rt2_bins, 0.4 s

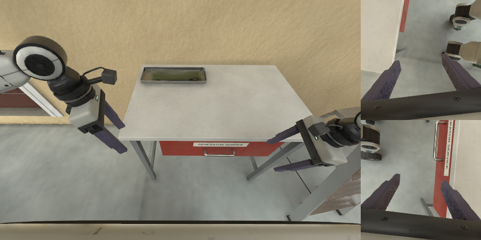R 353 -340 861, 12 27 -96, 99 -8 10, 90. L 375 190 950, -3 -20 -98, -94 -33 9, 90. Base. Head 0 52. Camera 145 0 1328, 62 0 -79, 0 -100 0

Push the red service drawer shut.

0 127 120 135 128 136 128 76 125 131 129 127 128 129 76 128 128 128 128 128
